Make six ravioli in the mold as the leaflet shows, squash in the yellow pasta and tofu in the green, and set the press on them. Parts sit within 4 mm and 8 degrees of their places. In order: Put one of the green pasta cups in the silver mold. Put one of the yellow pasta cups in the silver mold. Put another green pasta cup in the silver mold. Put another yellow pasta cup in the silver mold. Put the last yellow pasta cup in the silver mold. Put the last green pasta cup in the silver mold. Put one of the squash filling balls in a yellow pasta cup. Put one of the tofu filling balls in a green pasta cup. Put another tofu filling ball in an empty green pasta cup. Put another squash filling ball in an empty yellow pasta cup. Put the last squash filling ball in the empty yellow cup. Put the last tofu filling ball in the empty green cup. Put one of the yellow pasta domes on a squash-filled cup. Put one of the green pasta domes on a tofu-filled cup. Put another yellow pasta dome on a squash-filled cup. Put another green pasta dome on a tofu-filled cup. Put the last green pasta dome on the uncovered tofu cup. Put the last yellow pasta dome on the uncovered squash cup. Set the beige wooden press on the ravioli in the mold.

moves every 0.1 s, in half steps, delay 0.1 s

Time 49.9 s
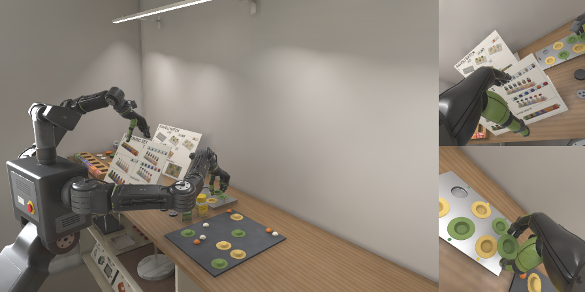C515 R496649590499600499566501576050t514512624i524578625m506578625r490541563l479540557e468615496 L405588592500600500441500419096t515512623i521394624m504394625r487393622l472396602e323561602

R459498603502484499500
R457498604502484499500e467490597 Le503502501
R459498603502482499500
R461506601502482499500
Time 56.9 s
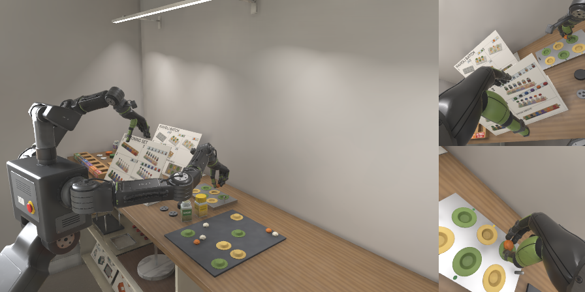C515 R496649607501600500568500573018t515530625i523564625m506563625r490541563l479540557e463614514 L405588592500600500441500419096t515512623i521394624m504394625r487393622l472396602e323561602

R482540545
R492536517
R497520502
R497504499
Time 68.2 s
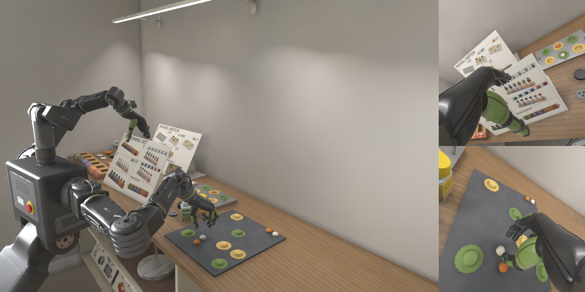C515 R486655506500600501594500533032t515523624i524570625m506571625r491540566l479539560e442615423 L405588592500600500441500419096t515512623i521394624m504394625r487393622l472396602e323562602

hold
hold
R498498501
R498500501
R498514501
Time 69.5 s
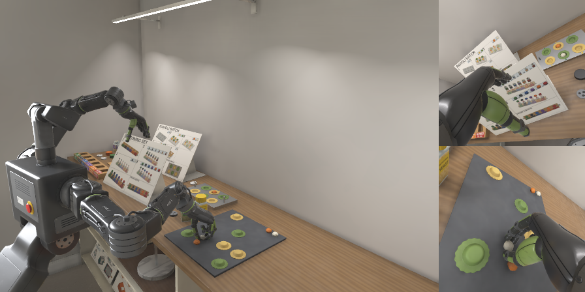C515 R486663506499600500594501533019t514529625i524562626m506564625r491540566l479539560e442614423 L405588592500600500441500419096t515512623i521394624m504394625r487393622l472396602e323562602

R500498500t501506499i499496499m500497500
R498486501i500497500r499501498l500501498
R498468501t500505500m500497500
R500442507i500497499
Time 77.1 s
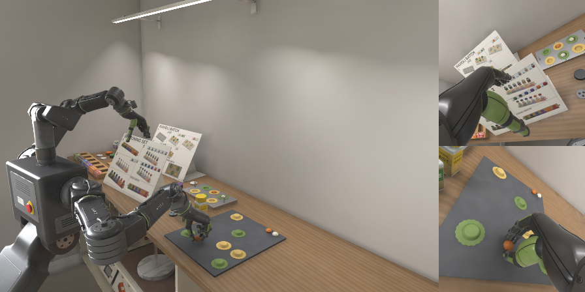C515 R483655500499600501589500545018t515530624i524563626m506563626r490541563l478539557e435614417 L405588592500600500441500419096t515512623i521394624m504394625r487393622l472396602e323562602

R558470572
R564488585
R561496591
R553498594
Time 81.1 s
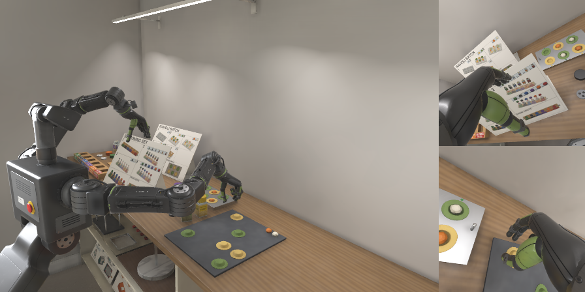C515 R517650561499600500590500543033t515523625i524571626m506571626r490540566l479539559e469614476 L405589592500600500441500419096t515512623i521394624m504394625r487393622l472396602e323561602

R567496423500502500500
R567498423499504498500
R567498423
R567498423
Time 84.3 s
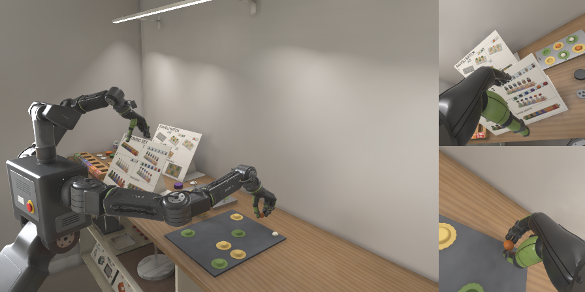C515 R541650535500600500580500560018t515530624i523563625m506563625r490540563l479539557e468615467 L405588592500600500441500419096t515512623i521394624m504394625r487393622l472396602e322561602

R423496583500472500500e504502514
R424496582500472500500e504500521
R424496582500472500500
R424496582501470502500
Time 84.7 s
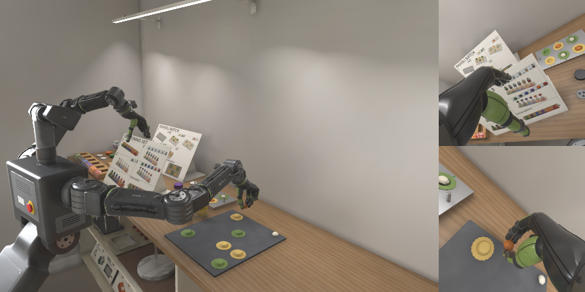C515 R525649553501600500566500575018t515530624i523563625m506563625r490540563l479539557e468615472 L405588592500600500441500419096t515512623i521394624m504394625r487393622l472396602e322561602

R424498582501470502500
R425498579500472500500
R425496579500472500500
R426496581500472500500e502496551
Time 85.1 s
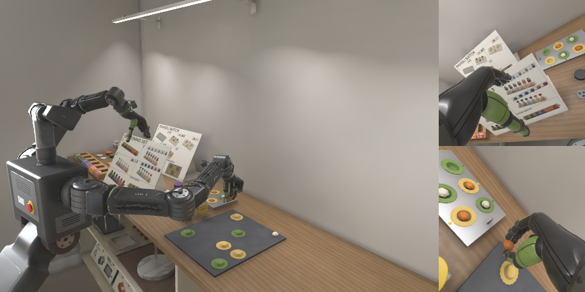C515 R509649571500600500548500588018t515530624i523563625m506563625r490540563l479539557e469616481 L406588592500600500441500419096t515512623i521394624m504394625r487393622l472396602e323561602

R424498582500472500500
R426496581500472500500
R426496581501472502500
R426498581502472499500
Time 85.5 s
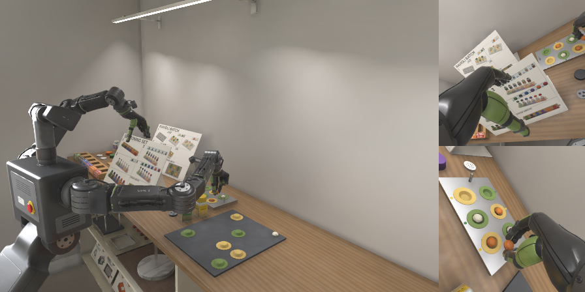C515 R491649591500600500526500597018t515530624i523564625m506563625r490540563l479539557e468616494 L405588592500600500441500419096t515512623i521394624m504394625r487393622l472396602e323561602

R423498580502472499500
R425498579500472500500e481496574
R427506578500472500500e477498575
R433516574500472500500e472506575
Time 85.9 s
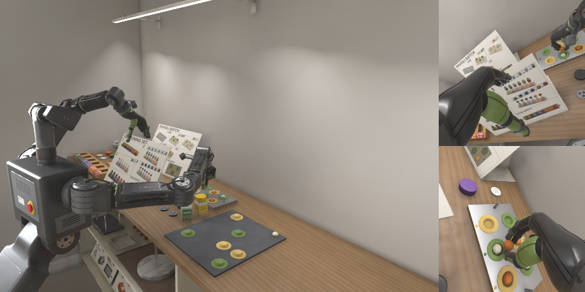C515 R475650608500600500505500600018t515530624i523564625m506563625r490540563l479539557e464616510 L405588592500600500441500419096t515512623i521394624m504394625r487393622l472396602e323561602

R453532549500478500500e478520547
R476534525503484501500e488522522
R492524505e497516509
Re499504503
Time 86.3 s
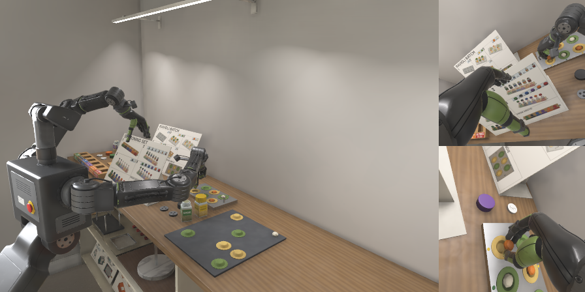C515 R469657615500600500492500600018t515530624i523564625m506563625r490540563l479539557e461620517 L405588592500600500441500419096t515512623i521394624m504394625r487393622l472396602e323561602

hold
hold
R497506499499500498500
R498514497499498498500
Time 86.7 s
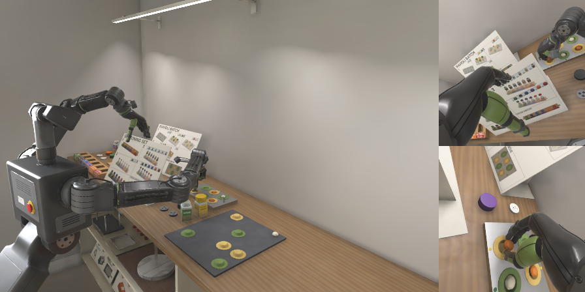C515 R469657615500600500492500600018t515530624i523564625m506563625r490540563l479539557e461620517 L405588592500600500441500419096t515512623i521394624m504394625r487393622l472396602e323561602

R498512497
R499506498t499502500i500498500
R497502499t500501500i500499500m500499500
R497502499t500499500i500501500m500501500
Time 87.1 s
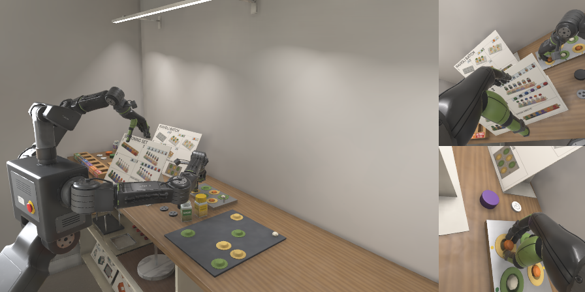C515 R469659615500600500491500600019t514530624i524563625m506563625r490540563l479539557e461621516 L405588592500600500441500419096t515512623i521394624m504394625r487393622l472396602e323561602

Rt501497500i500503500m500503500
R497496499i500503500
R498480497500504500500
R503460493500508500500t500495500i500505500m500505500
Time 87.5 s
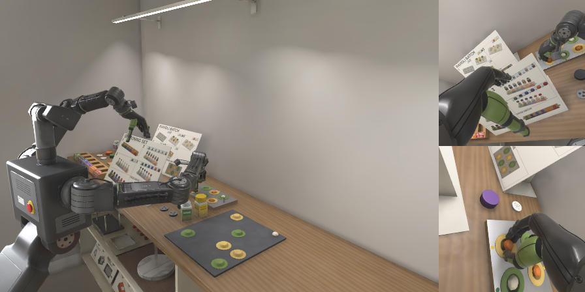C515 R469659615500600500492500600023t515528624i524566625m506566625r490540563l479539557e462620516 L405588592500600500441500419096t515512623i521394624m504394625r487393622l472396602e323561602

R522448472500516500500r500500502l500500501
R544450446500526500500l500500502
R561468425500532500500r500500502
R568486418500532500500r500500502e525488424
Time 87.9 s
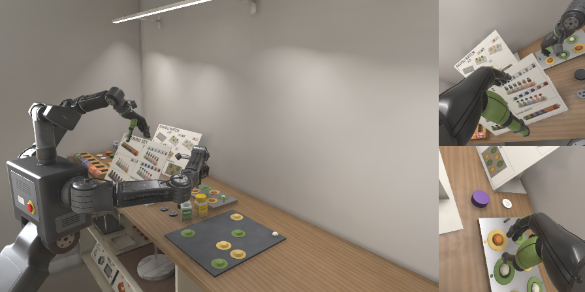C515 R478650605500600500510500600032t515523624i524571625m506570625r490540565l478539559e465617507 L405588592500600500441500419096t515512623i521394624m504394625r487393622l472396602e323561602

R572496416499532498500
R570496417499530498500
R568498418500530500500
R570498417500532500500
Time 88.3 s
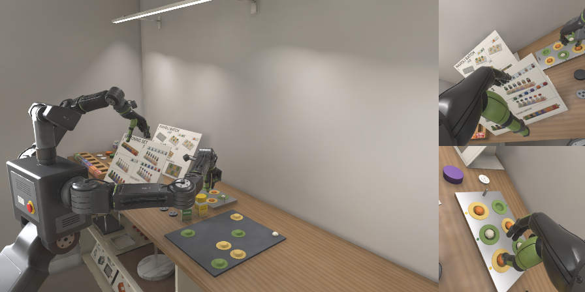C515 R492649589501600500530500596032t515523624i524571625m506571625r490540566l478539559e469616491 L406588592500600500441500419096t515512623i521394624m504394625r487393622l472396602e323561602

R570498417500532500500
R570498417500530500500
R571498418499530498500
R571498418497532499500e499494458
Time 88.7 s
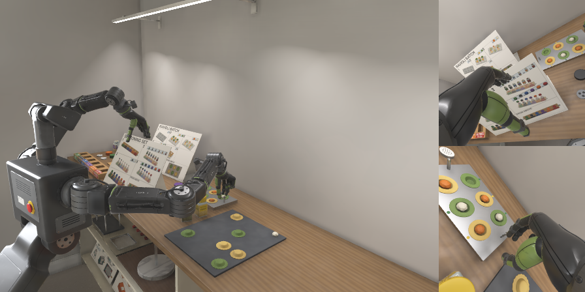C515 R510650569500600500554500584032t515523624i524571625m506571625r490540566l478539559e469616478 L406588592500600500441500419096t515512623i521394624m504394625r487393622l472396602e323561602

R570496417498532501500e497492462
R572496416500532500500e495496463
R570496417500530500500e497500469
R570496417500530500500e496500476
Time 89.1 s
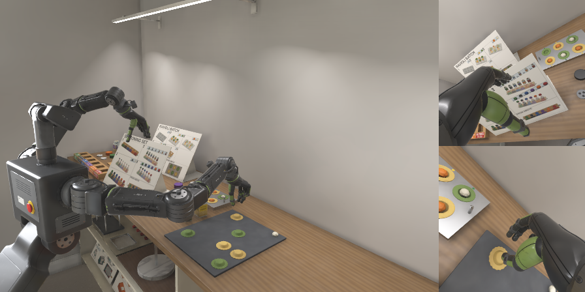C515 R524650553500600500570500571032t515523624i524571625m506571625r490540566l478539559e468615470 L405588592500600500441500419096t515512623i521394624m504394625r487393622l472396602e323561602

R570498417499532498500e496498483
R571498418499532498500e498498489
R570498420500532500500e498496497
R570498420500532500500e502496506
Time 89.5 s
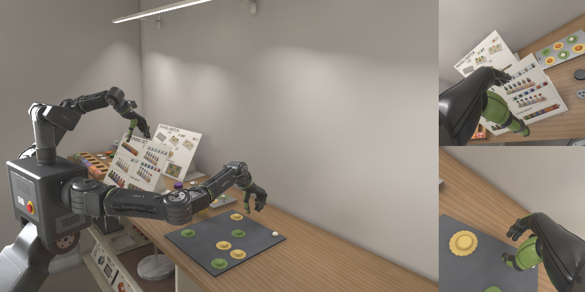C515 R540650536499600500585501553032t515523624i524571625m506571625r490540566l478539559e468615468 L405588592500600500441500419096t515512623i521394624m504394625r487393622l472396602e322561602

R570504420499530498500e500498512
R563514424499530498500e504502517
R542528447499526498500e503506515
R521534474499518498500e501508509
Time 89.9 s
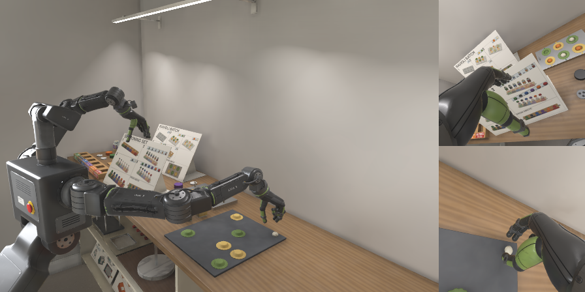C515 R556653518499600500595501530032t515523624i524571625m506571625r490540566l478539559e468615470 L406588592500600500441500419096t515512623i521394624m504394625r487393622l472396602e322561602

R506522491
R499506498500502500500
hold
hold
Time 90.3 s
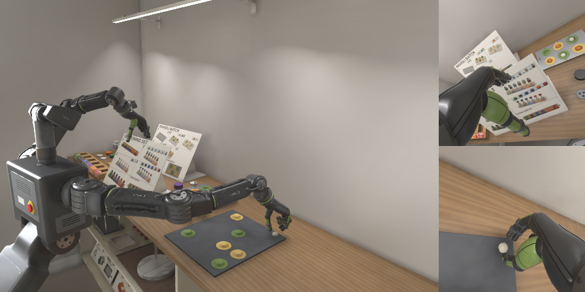C515 R557657517499600500596501527032t515523624i524571625m506571625r490540566l478539559e468615471 L405588592500600500441500419096t515512623i521394624m504394625r487393622l472396602e322561602

hold
hold
R496510500501502497500
R496524500
R496526498
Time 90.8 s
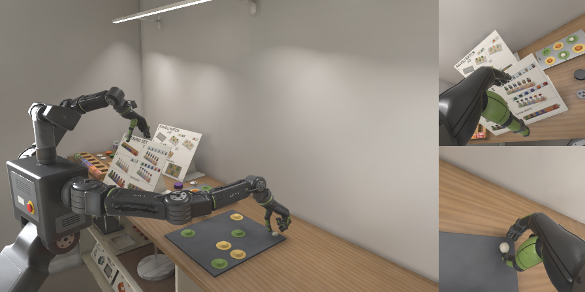C515 R557660517500600500597500526032t515523624i524571625m506571625r490540566l478539559e468617470 L405588592500600500441500419096t515512623i521394624m504394625r487393622l472396602e322561602

R497520499t500505500i500494500m500494500
R496510500t500511500i500488500m500488500
R496504500t500511500i500488500m500488500
Rt500509500i500494500m500494500
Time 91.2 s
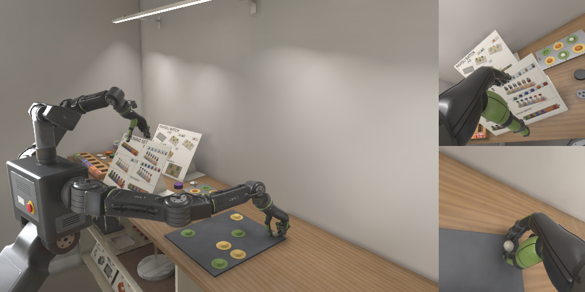C515 R557663517500600500597500526017t515529625i524561626m507562626r490540566l478539559e468618469 L405588592500600500441500419096t515512623i521394624m504394625r487393622l472396602e322561602

R497502499500500500500t501501499i500499499m500498499
Rt501502499i499499499r500500498l501500499
R497500499l501500498
R496486500r500500497
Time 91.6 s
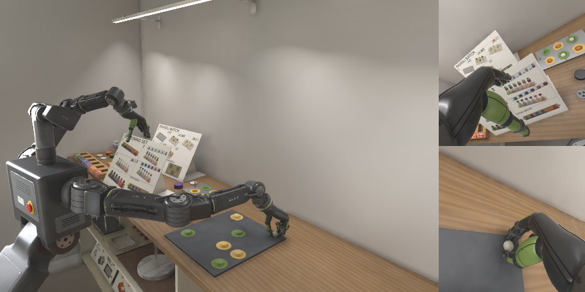C515 R557663517500600500597500526018t515529625i524562626m507562626r490540564l479539558e468618470 L406588592500600500441500419096t515512623i521394624m504394625r487393622l472396602e323561602

R494470506500498500500
R488454529500492500500
R475450557500488500500
R466464584500488500500
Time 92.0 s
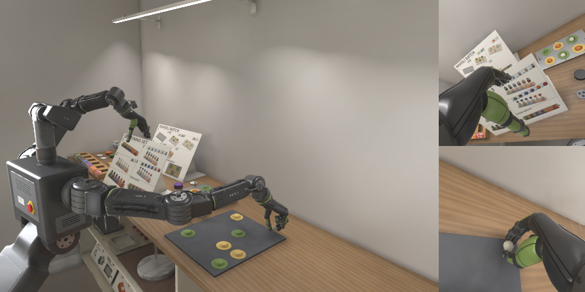C515 R554654525500600500595500531018t515529625i523562626m507562626r490540563l479539557e468616472 L405588592500600500441500419096t515512623i521394624m504394625r487393622l472396602e322561602

R461484599500488500500
R457494606500488500500
R455498603499488498500
R452496602500486500500t499503499r500501499l500500499e501496549
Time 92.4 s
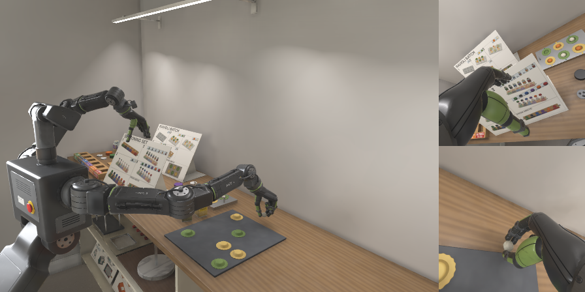C515 R546653546500600500592500539018t515529625i523562626m507562626r490540563l479539557e469616482 L406589592500600500441500419096t515512623i521394624m504394625r487393622l472396602e322561602

R451496601500486500500e499492553 Le506504501
R448496600502488499500
R442498599502488499500
R439494597500488500500
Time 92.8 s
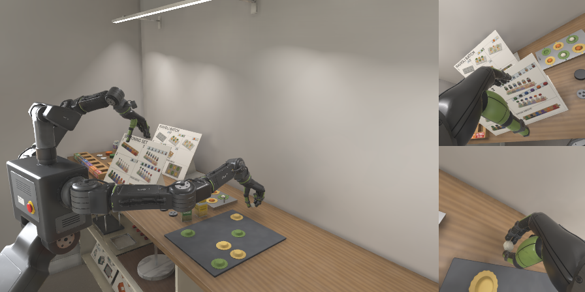C515 R535653567501600500588499548018t514529624i523562626m507562626r490541562l479539556e469615493 L405588592500600500441500419096t515512623i521394624m504394625r487393622l472396602e323561602

R436496593500488500500
R434496593500488500500
R433496591500488500500e485494557 Le502500499
R429496589500486500500
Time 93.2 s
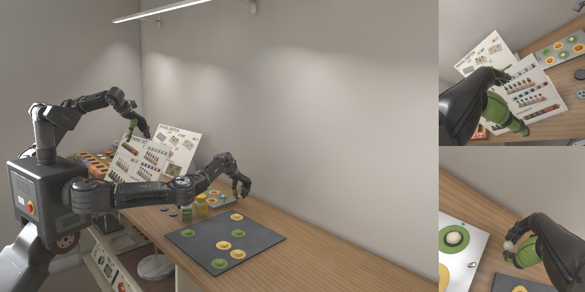C515 R521653588500600500583500556018t514529624i523562626m507562626r490541562l479539556e466614505 L405588592500600500441500419096t515512623i521394624m504394625r487393622l472396602e323561602

R427496585502486499500
R423498583502488499500
R420498583500488500500
R417496582500488500500
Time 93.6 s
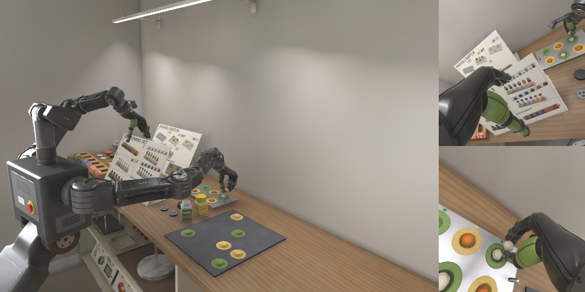C515 R505653606501600500577499563018t514529624i523562626m507562626r490541562l479539556e461614517 L405588592500600500441500419096t515512623i521394624m504394625r487393622l472396602e323561602

R417496577500488500500e468492561
R415500574500488500500e465492560
R417502570500488500500
R436512553500490500500
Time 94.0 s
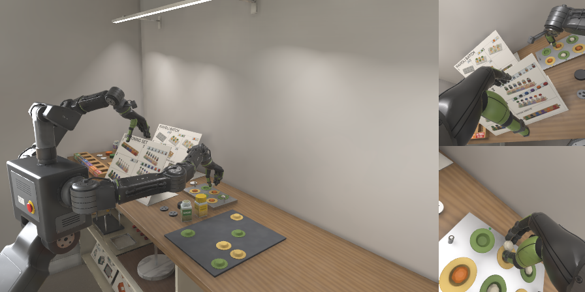C515 R486654624501600500571500571018t514529624i523562626m507562626r490541562l479539556e454614529 L405589592500600500441500419096t515512623i521394624m504394625r487393622l472396602e323562602

R460514533502492499500
R481514515
hold
hold
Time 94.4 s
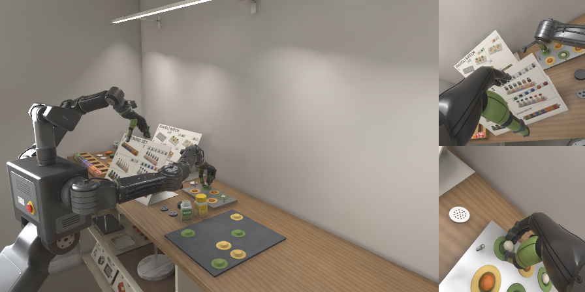C515 R482656627501600500569499573018t514529624i523562626m507562626r490541562l479539556e452615533 L405588592500600500441500419096t515512623i521394624m504394625r487393622l472396602e323562602

hold
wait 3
R498498497
hold
hold
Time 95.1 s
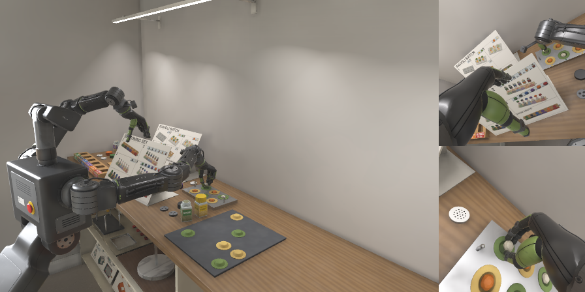C515 R482656627501600501569499573018t514529624i523562626m507562626r490541562l479539556e452615532 L405588592500600500441500419096t515512623i521394624m504394625r487393622l472396602e323562602

hold
R498504497498498501500
R498512497
R498512497
R499506498t500502500i500499500
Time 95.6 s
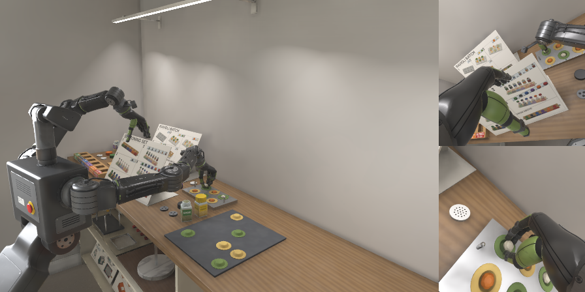C515 R482658627500600500568500573018t514529624i523562626m507562626r490541562l479539556e452616532 L405588592500600500441500419096t515512623i521394624m504394625r487393622l472396602e323562602

R499502498t500501500m500499500
R497500499t500499500i500501500m500501500
Rt500497500i500504500m500504500
Rt500496500i500505500m500505500
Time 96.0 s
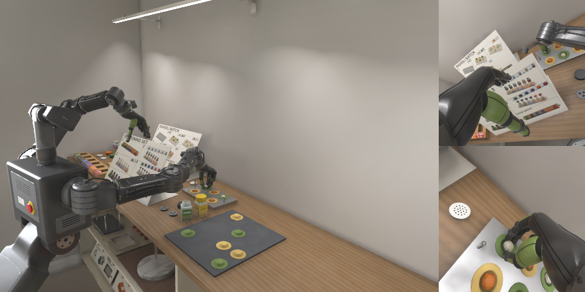C515 R482659626500600500568500573019t514528625i524562626m507562626r490541562l479539556e452616532 L405588592500600500441500419096t515512623i521394624m504394625r487393622l472396602e323562602

R497492499
R497480499
R497462499t501500500i500502500m500502500r500500501l500500501
R496450498t501502500r500500502l500500502
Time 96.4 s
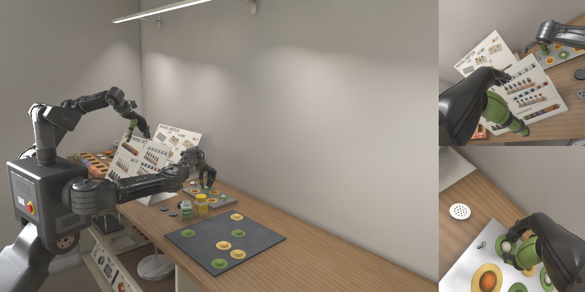C515 R482656627500600500568500573028t514524625i524567626m507567626r490541562l479539556e452615532 L405589592500600500441500419096t515512623i521394624m504394625r487393622l472396602e323562602

R496456498
R499468498r500500502l500500502
R499484498
Rr500500502
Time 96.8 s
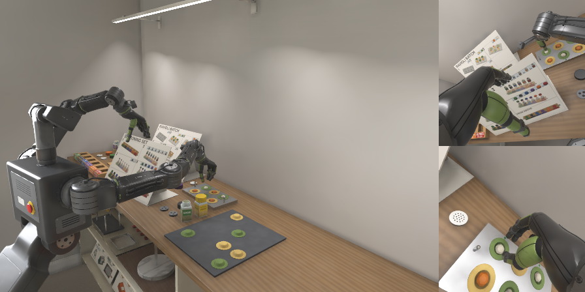C515 R482649626500600500568500573027t515526625i524568626m507568626r490541565l478539559e451612533 L405588592500600500441500419096t515512623i521394624m504394625r487393622l472396602e323562602

Rr500499501
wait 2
Rt500496501i500505501m499496497
Rt500484502i498518502m498483486
Rt500471501i495528501m499478470
